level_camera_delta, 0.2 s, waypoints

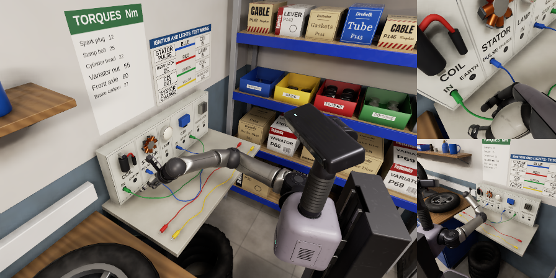R -249 694 682, -77 58 -28, 5 49 87, 14, tips 13 20 105, 13 59 106, 6 36 62, -8 34 55. Base. Camera 810, 0 56 83, 100 -1 0

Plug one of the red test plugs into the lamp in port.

R553511466526446507499t500500500i500501500m500500500r500500500 B500500500
